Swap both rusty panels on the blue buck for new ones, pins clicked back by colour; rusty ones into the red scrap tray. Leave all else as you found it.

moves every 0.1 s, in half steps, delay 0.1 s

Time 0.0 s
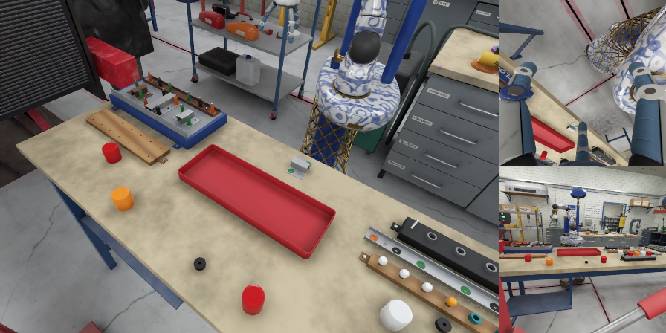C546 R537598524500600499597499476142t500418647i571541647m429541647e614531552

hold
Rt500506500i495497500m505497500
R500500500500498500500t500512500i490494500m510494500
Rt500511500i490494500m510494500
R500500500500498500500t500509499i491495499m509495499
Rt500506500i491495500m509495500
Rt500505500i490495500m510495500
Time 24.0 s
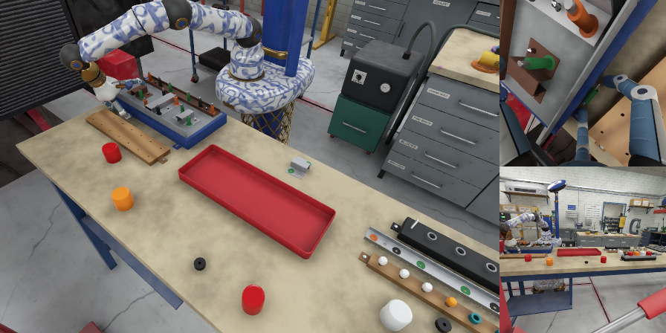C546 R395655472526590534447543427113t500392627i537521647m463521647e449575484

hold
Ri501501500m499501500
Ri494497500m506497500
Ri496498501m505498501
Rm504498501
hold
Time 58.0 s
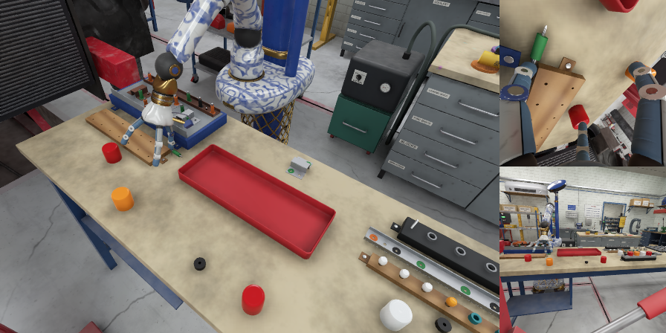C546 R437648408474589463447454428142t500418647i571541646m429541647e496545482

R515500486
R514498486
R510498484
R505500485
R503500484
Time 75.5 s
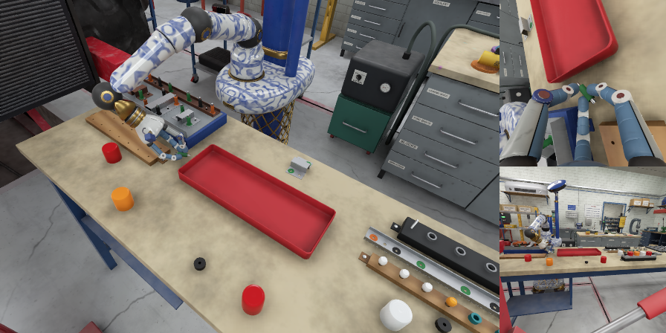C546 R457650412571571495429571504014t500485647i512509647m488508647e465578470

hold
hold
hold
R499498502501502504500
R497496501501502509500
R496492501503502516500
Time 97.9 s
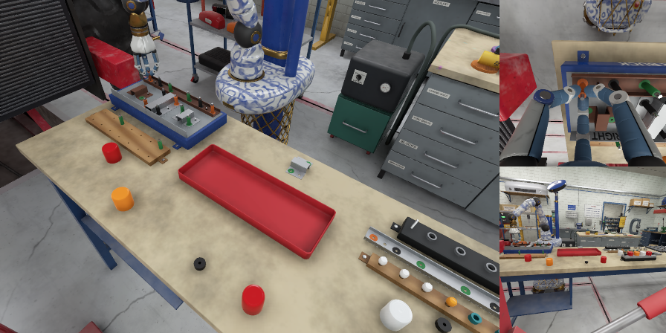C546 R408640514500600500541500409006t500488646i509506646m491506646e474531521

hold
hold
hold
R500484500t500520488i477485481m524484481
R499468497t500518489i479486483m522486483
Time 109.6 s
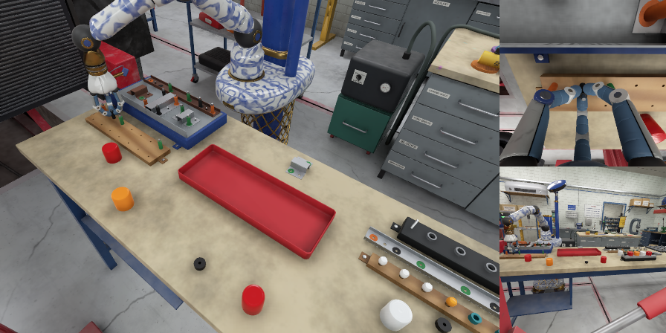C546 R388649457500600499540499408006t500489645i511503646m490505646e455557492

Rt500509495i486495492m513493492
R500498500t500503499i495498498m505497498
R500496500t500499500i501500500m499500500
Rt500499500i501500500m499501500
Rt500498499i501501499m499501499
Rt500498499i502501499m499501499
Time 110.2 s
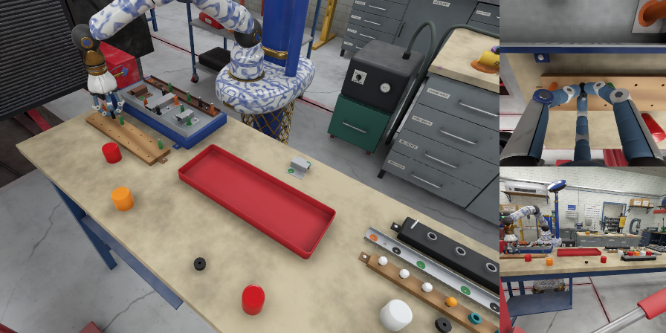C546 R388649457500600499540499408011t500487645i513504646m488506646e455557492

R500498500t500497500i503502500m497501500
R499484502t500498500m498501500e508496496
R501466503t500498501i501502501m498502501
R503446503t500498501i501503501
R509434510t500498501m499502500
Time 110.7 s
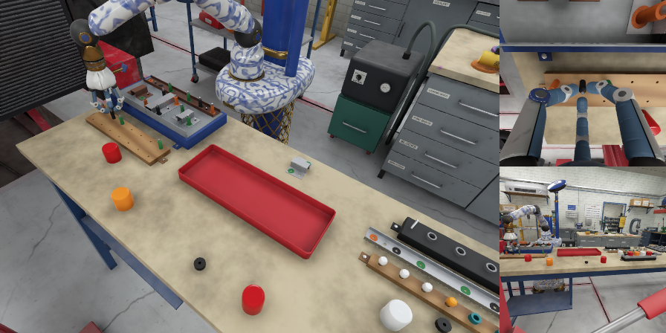C546 R389644458500600499540499408017t500484646i516506646m485508646e457556492

R532440530t500498501i500502500m499501500
R558454552m499501500
R578472568i500501500
R585488572
R587498573
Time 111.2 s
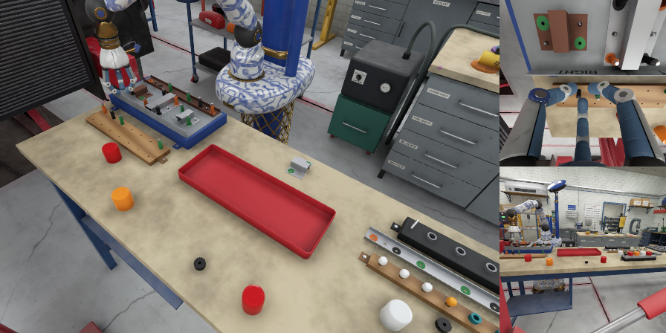C546 R401633469499600498540499408020t500482647i516509646m484509646e468541501

R586500575
R586500575
R585500572
R580504568
R572512561
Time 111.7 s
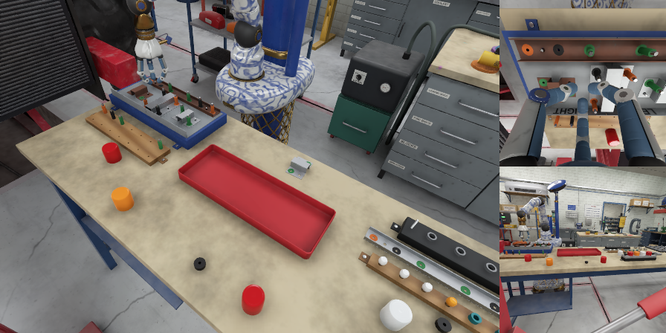C546 R423633489499600498540499408020t500482647i516509646m484509646e484528517

R547528540
R523540519
R506540506
R501532503
R501518503
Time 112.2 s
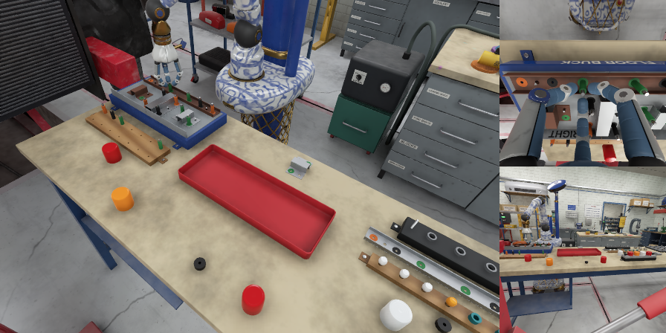C546 R432641496500600499540499408020t500482647i516509646m484509646e489526523

hold
hold
hold
R499500497t500505500i496498500m504498500
R499500496
Rt500505500i496498500m504498500
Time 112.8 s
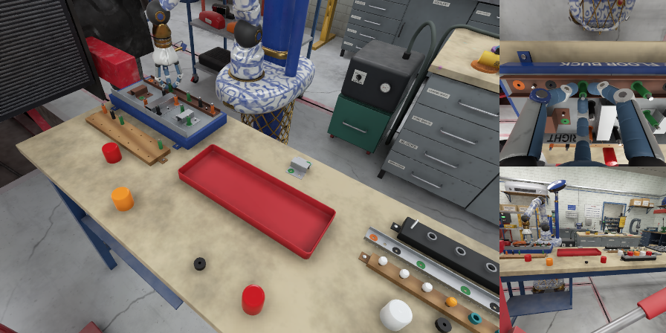C546 R432642496500600499540499408014t500486647i513508647m487508647e487526522

Rt500505500i496498500m504497500
Rt500500499i496498500m504497500
Rt500499499i500499500m505497500
Rt500510495i490494494m510494494
Rt500520491i480488486m520489486
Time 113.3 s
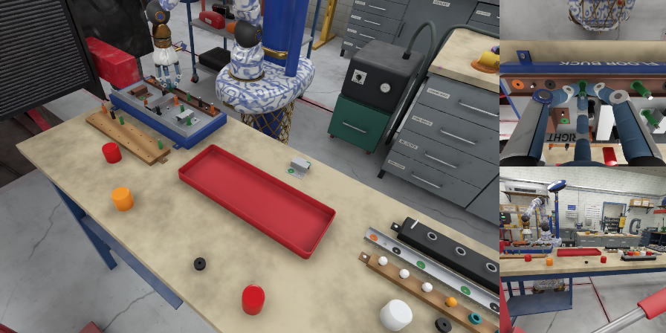C546 R432642496500600499540499408010t500486647i511506647m490505648e487526522

Rt500520490i478488485m520489485
Rt500517491i480488486m518489486
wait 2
R500490500
R500480500
R500472500t500517490i479486484m520488485
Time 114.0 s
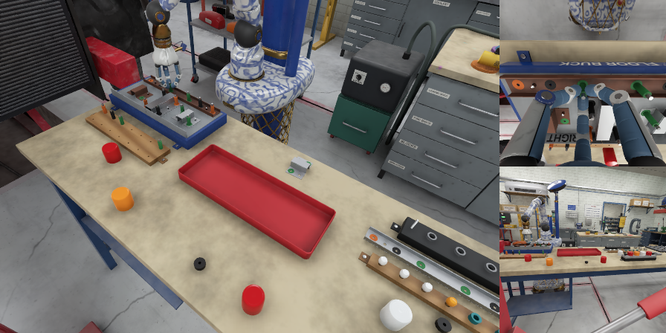C546 R432642496500600499540499408007t500489646i510507646m491505646e488526522

R502470501t500519489i476485482m522487483
R502484501t500521487i474483479m524485480
hold
Rm524486481
R500500500t500516492i480487486m518490488
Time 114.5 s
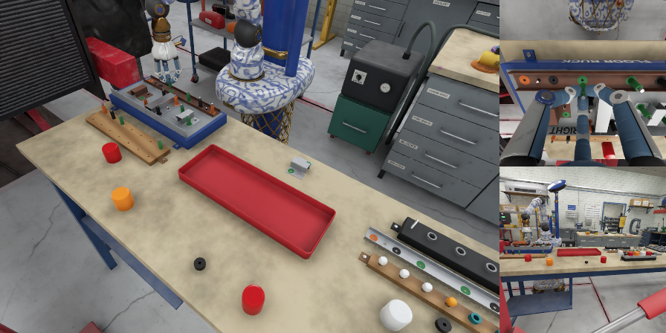C546 R432638496500600499540499408006t500489646i510507646m491505646e490525524

R500496500t500515492i482487487m517490489
R498484499t500514493i483488489m515491490
R497470497t500513493i485489489m514491490
R493456485t500512494i485489490m513492491
R487450466i486489490m513492492
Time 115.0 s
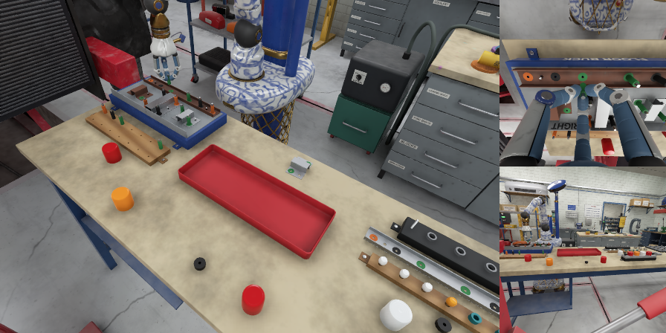C546 R431632495500600499540499408007t500489647i510506646m491505646e492525527

R471464439i486489491m512493492
R460486416t500513493i485489489m514492491
R455498404t500514492i483488488m516491489e463526425
R456500402t500516491i481487486m517490488
R454500401t500515492i482487487
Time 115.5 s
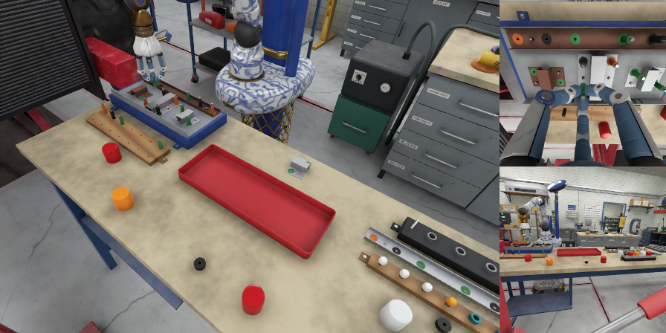C546 R423627476500600500540500408007t500489646i510506646m491506646e486528516

R454502401
R455504404m516490489
R457510406
R461532418
R469554436
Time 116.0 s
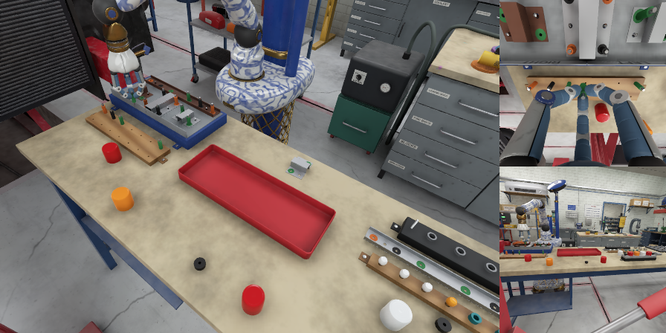C546 R411630449501600500540500408007t500489646i510506646m491505646e473543494

R482562462
R493560485
R499548497
R499532502
R499518502
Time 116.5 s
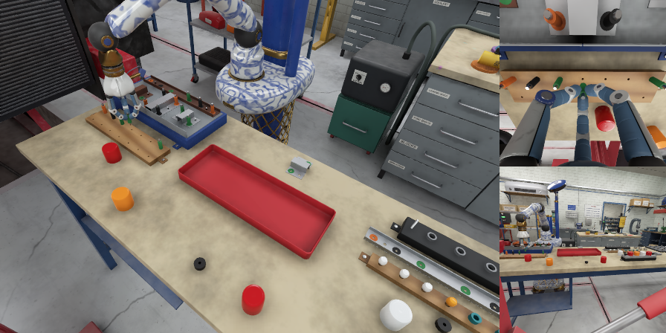C546 R409643443501600499540499408007t500489646i510506646m491505646e468549489

hold
hold
hold
R498502499503500499500
R497504497505500498500
R497506497506500496500
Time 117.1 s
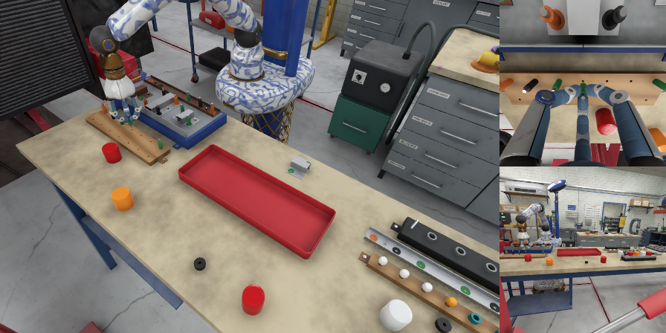C546 R409644443501600500540500408007t500489646i510506646m491505646e468550488

R499508497506500496500
R499512497
R498516499502500501500e502512488
R500518500
R501518498
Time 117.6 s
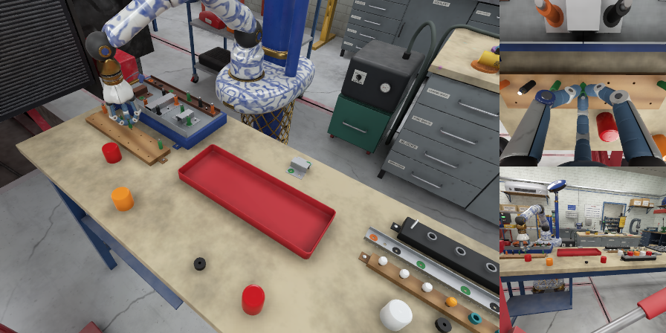C546 R408648443503600504540503408007t500489646i510506646m491505646e466555485

R500512500
hold
Rt501515492i483486487m516491490
hold
Rt501511495i487489491m512493493
R500500500t500504499i495496498m504497498
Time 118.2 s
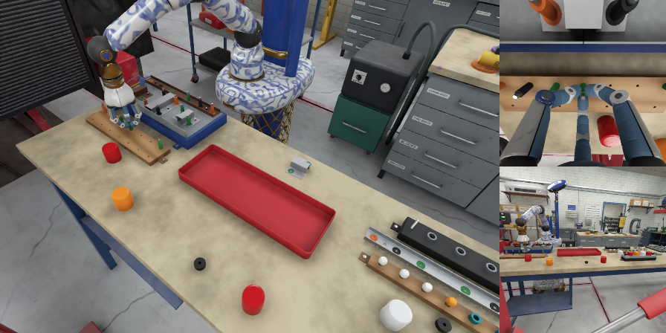C546 R408649443503600504540502408007t500489647i511506646m491506646e466555485

R500498500t500499500i500501500m499500500
Ri501501500m499501500
Rt500499499i501501499m499501499
Rt500498499i502501499m498501499
R500496500t500495500i504502500m496502500
R500482500t500495500
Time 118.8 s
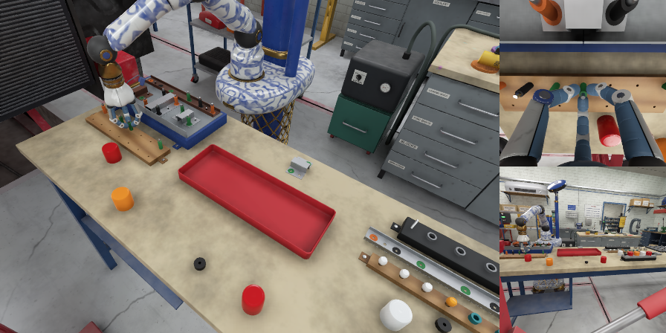C546 R408649443503600504540502408013t500486646i513508646m488507645e466555485

R502466501m497502501
R503448503i501500500
R509436510m498501500
R534440531498500499500m499500500
R560454553497500501500
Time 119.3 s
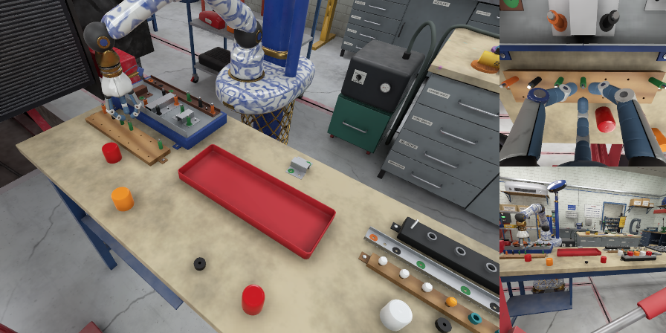C546 R410637444502600503540502408021t500481646i516509646m485509646e471547490

R578472568
R585490572500500500500
R584498574498500499500
R586500575
R586500575500500500500
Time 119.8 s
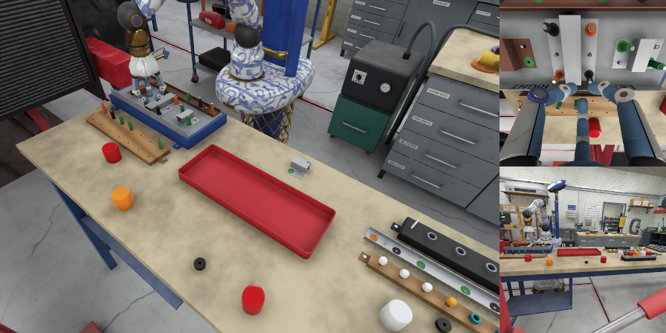C546 R428633460501600501540500408021t500481646i516509646m484509646e484533505

R586500575500500500500
R580504568
R572510561498500499500
R547526540
R524540521
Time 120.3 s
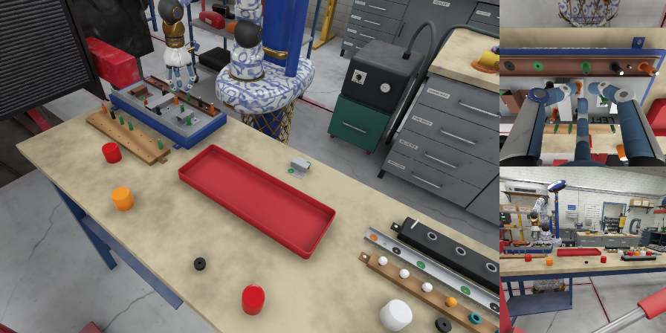C546 R450634480500600498540499408021t500481646i516509646m484509646e497524527

R508540507
R501530503
R499516502
R500506500
hold
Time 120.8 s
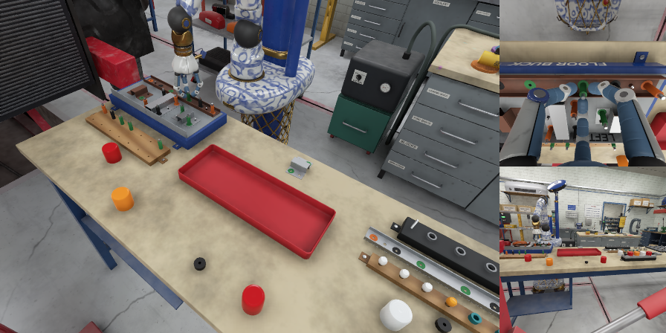C546 R452642482500600499540499408021t500481646i516509646m484509646e495525524

hold
R501500498t500502500i498499500m502499500
R501502496t500505500i496498500m504498500
hold
Rt500505500i496498500m504498500
Rt500501500i496498500m504498500
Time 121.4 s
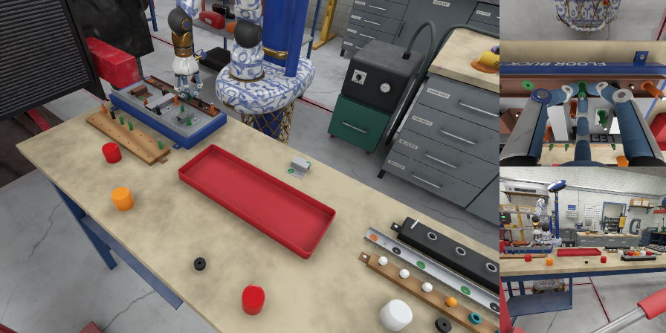C546 R452643481500600499540499408013t500485647i513508646m487507646e495525523

Rt500499500i496498500m504498500
Ri496497500m499500500
Rt500506498i494497497m506496497
Rt500515493i484491489m517490489
Rt500518491i480489485m521488486
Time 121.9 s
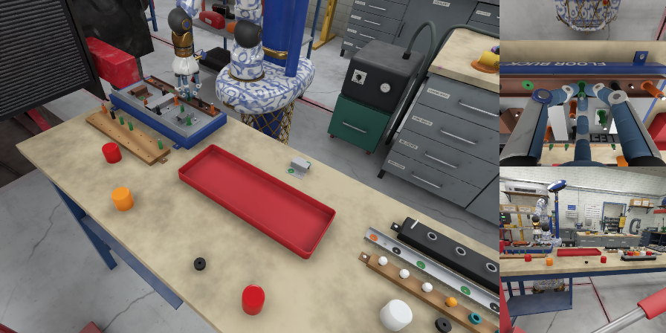C546 R452643481500600499540499408007t500487646i509505646m490506646e495525523

hold
R500496500i482489487
R498488499
R498480499t500517491i481488486m521487485
R500472500t500519489i479486483m523486482
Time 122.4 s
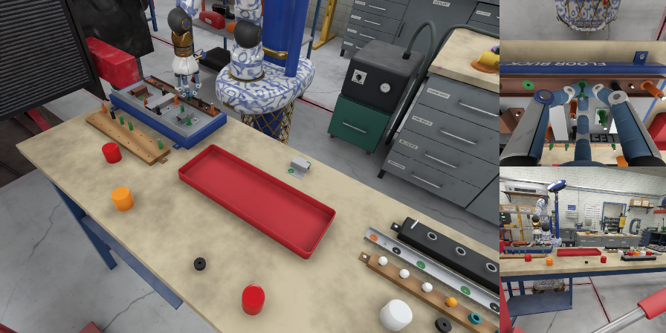C546 R452642481500600499540499408006t500488646i508505646m490506646e495525523

R500468500t500521487i476485481m526485480
R500482500t500522486i475485480m526484479
Rt500517490i481489486m520487485
Rt500515491i482489487m518487487
hold
R500498500t500515492i484490489m517488488
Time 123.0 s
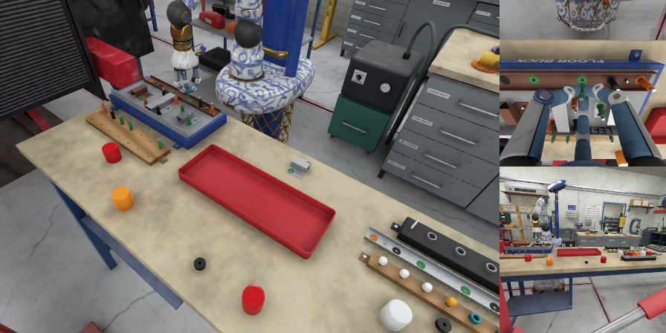C546 R452638481500600499540499408006t500487646i508505646m491506646e497524527

R500484500t500514493i485491490m516489489
R499470497t500513493i486492491m514490490
R489456488t500513494i487493492m514490491
R478452471t500512494m513491492
R461466448i488493493
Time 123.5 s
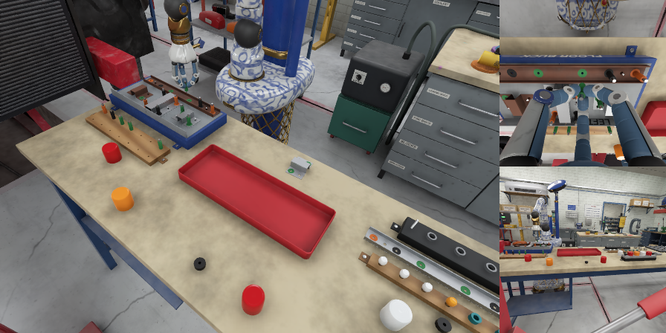C546 R450629478500600499540499408007t500487646i508505646m491506646e498524529

R443484427t500513493i487492491m514490490
R434498415i488493492m513490491
R436500416t500514493i488492492m514488490e463530411
R436500416t500515492i487491491m515487489
R434502415499500502500t500516491m516486488
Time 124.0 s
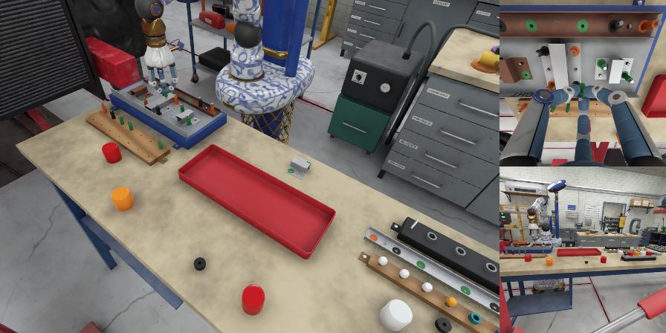C546 R435627457501600500540499408006t500487646i507505645m491507646e488531507

R434506415
R437510419
R446532430
R458556445
R475564468
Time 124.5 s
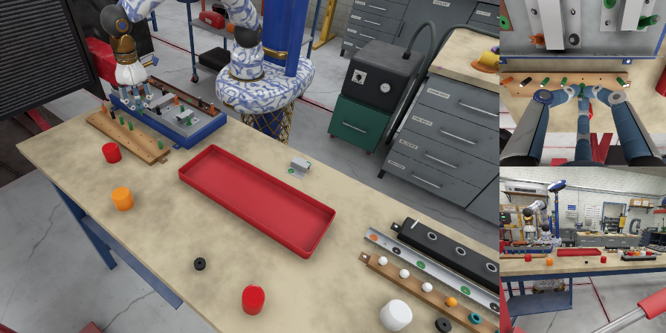C546 R420633438501600500540500408006t500487646i507505645m491507646e476545490

R489562488
R498546499m515485488
R500532500
R500516500t500512494i493494496m509488493
hold
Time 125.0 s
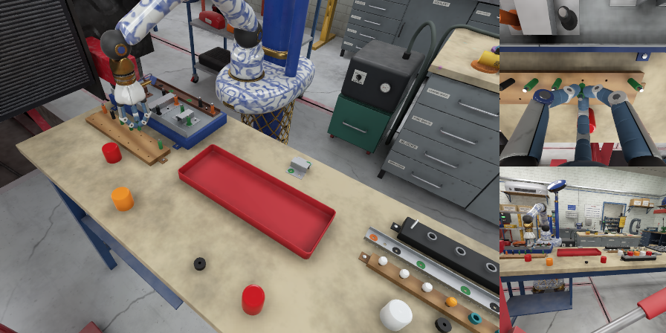C546 R419644436501600499540499408006t500487646i507505645m491507646e473549486

R499500502
hold
hold
R501502498501500503500
R503504497502500505500
R503506497502500505500
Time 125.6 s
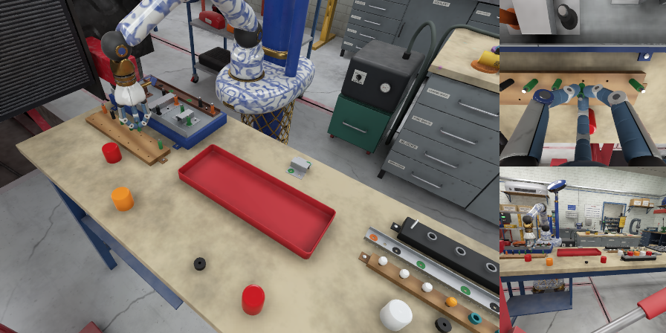C546 R419645436499600500540500408006t500487647i508505646m491506646e474549486

R503506497502500505500
R501512498t500513493i494495496m509487492
R500516500
R500518500
R500518500
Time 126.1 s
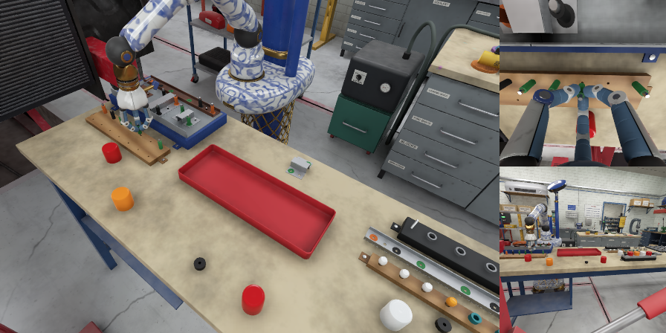C546 R419648435497600501540503408006t500487647i508505646m491506646e474550484

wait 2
Rt500515492i493494495m511486491
Rt500514493i495495497m509487493
Rt500511494i496496497m509491494
Rt500504498i498499499m503496498
R500498500t500499500i501500500m499500500
Rt500499500i501501500m499500500
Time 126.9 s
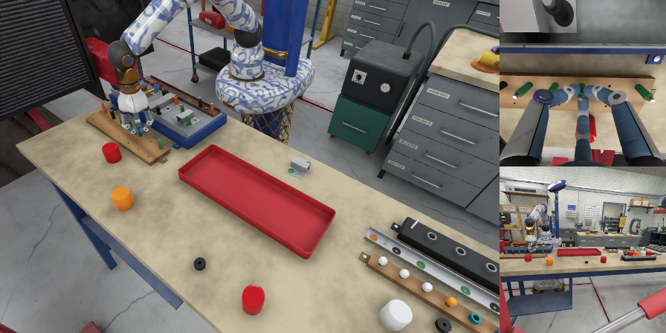C546 R419650435496600501540503408008t500486647i508505646m490507646e474551484

Rt500498500i502501500m498500500
Rt500498500i502501500m498501500
R500496500t500496500i503502500m496502500
R500482500t500497500i503502500
R500466500t500499500i505502501m497501500e511490504
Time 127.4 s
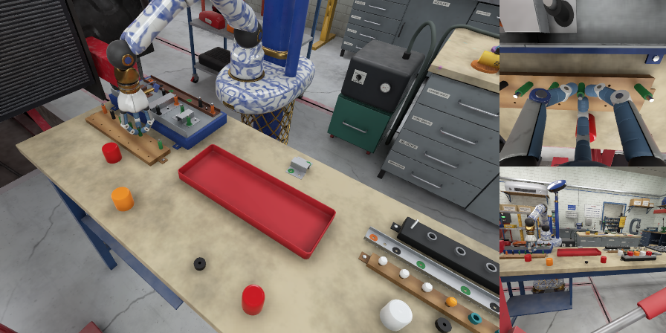C546 R419648435497600501540503408017t500481647i511507646m486509646e474550484

R503448503
R510436508
R534440529501500498500i502501500m499500500
R561454551
R579474566499500497500
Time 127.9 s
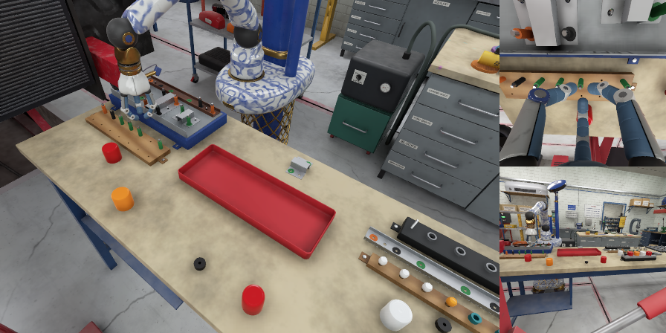C546 R426634441497600501540502408021t500481647i516509646m484509646e482541492

R586490570
R587498571
R589500572501500496500
R587500571
R586500570499500496500
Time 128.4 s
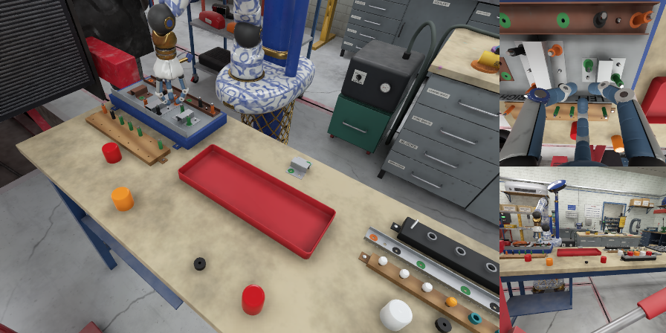C546 R448633460498600500540501408021t500481647i516509646m484509646e494528512

R582504567
R572510559
R549526541501500496500
R526538522
R508540507
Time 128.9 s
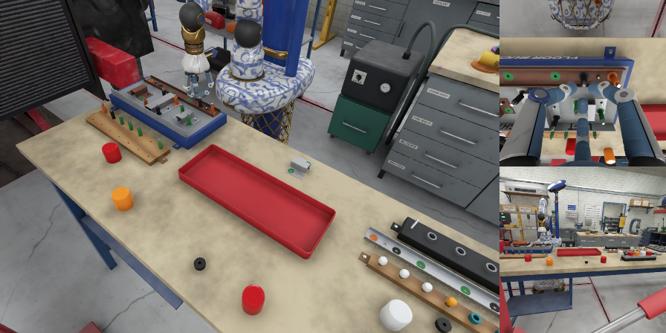C546 R464637472500600499540499408021t500481647i516509646m484509646e499524526

R504532501
R502518501
hold
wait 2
R499500497t500506500i496498500m504498500
hold
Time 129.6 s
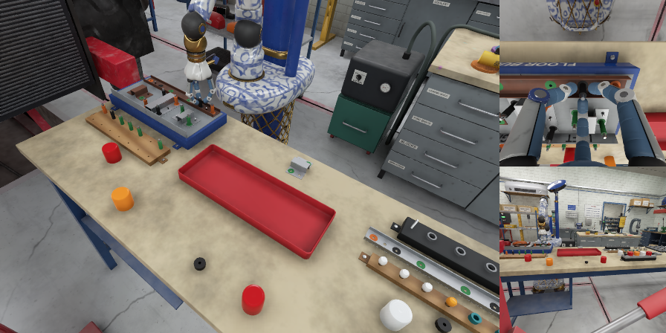C546 R464642473500600499540499408021t500482647i516509646m484509646e498525522

Rt500506499i496498500m504498500
R500500500t500506500i496498500m504497500
Rt500501500i496498500m504497500
Ri500499500m502499500
Rt500510495i490493494m511494494
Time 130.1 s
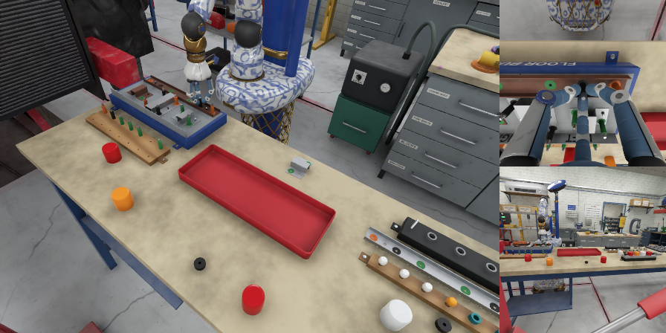C546 R464642472500600499540499408010t500487648i511507647m489506647e498525522

Rt500519489i480488485m521488485
Rt500525484i472484478m527484477
Rt500523485i473485479m527485478
Rt500522486m526485479
hold
R500488500
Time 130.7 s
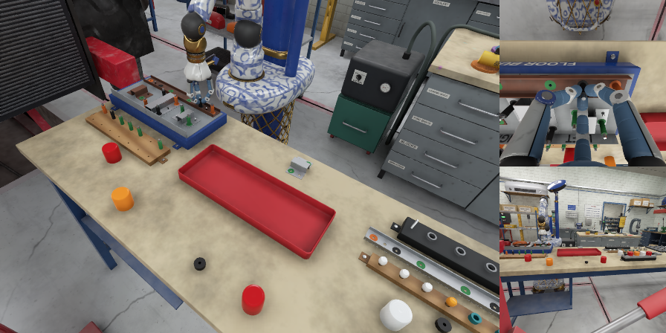C546 R464643472500600499540499408006t500490646i510506646m491505646e498525521

R500480500
R500472500
R500470500
R500484500
hold
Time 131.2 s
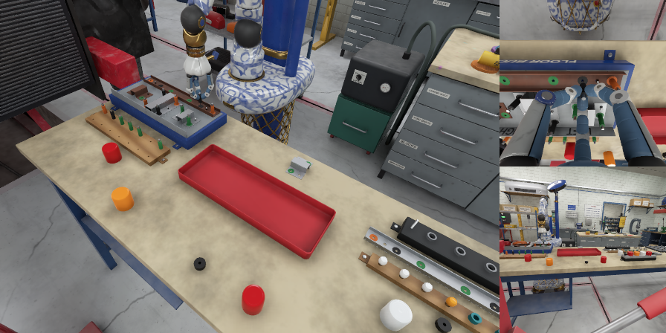C546 R464638472500600499540499408006t500490646i510506646m491505646e499524525

hold
hold
R500484500t500520488i476485482m524487482
R499468497t500518490i478486484m522489484
R489456488t500517490i479487485m521489485
R476454472t500516491i480488486m520490486
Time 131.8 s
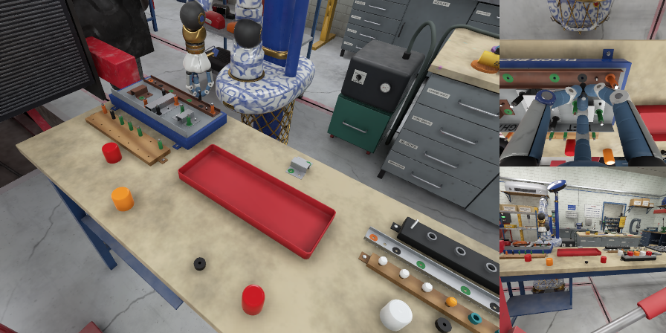C546 R464633472500600499540499408006t500490646i511506646m491505646e500524528

R457466449i480489487m519490487
R442484431t500515491i481489487
R433496419t500515492m518490488
R431500419i482489488e473532408
R431502419499500502500
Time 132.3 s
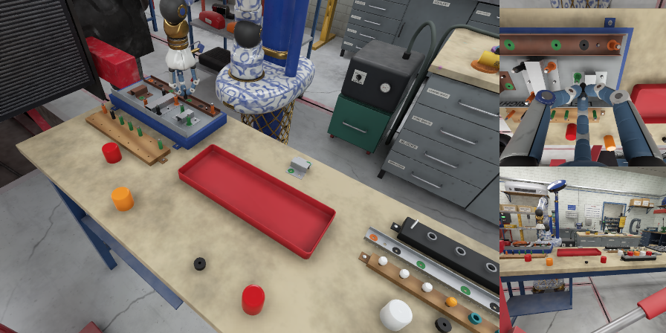C546 R451627456501600500540499408006t500490646i510506646m490505646e494529510

R434502417
R433504419
R434510422
R444534431
R457556447
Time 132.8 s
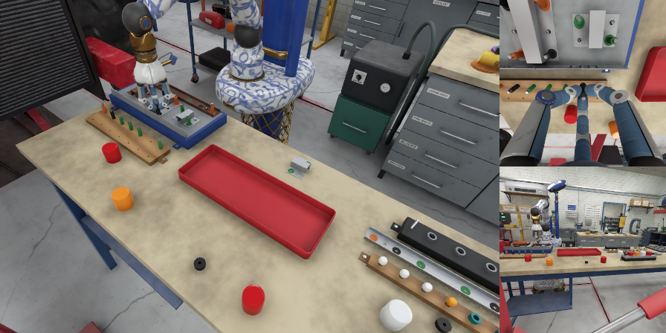C546 R435628436501600500540500408006t500490646i511506646m490505646e485539493

R473564467t500514492m518491488
R489560488
R499546497
R500532500
R500516500
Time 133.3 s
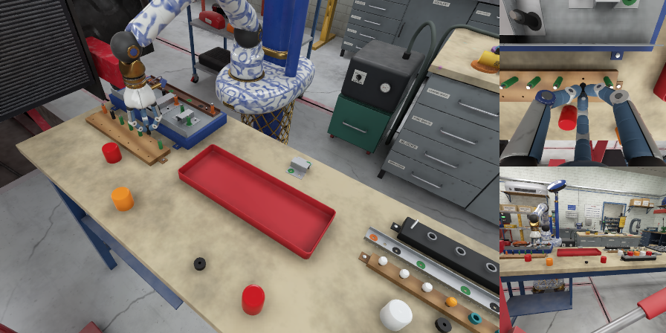C546 R429643428501600500540499408007t500489646i511506646m491505646e479549483

hold
Rm517491489
hold
R500500500
R500506500
R500510500
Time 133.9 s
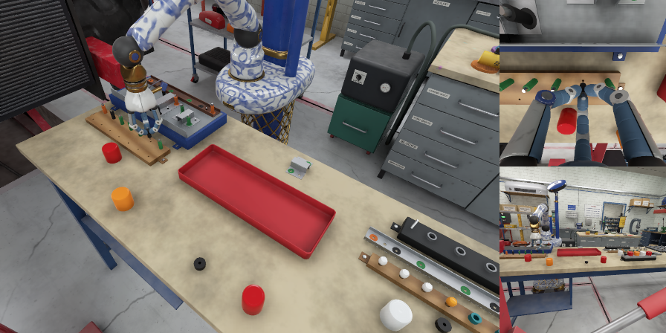C546 R429644428500600499540499408007t500489646i511506646m490505646e479549483

R500516500
R500518500
R500518500
R500516500
R500512500
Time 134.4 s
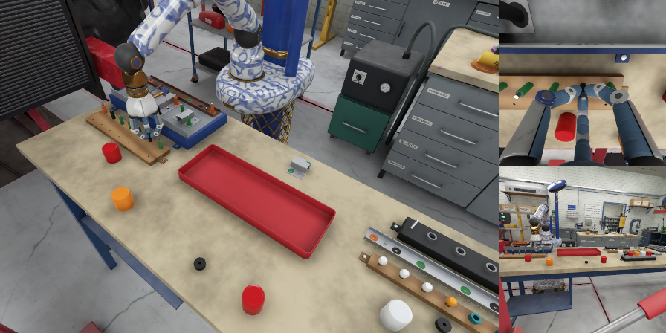C546 R429649428500600499540499408007t500489646i511506646m490505646e478551482

hold
hold
R500500500t500507497i491494495m509495495
R500498500t500499500i499500500m501500500
Ri501500500m499500500
Rt500499500i501501500m499501500
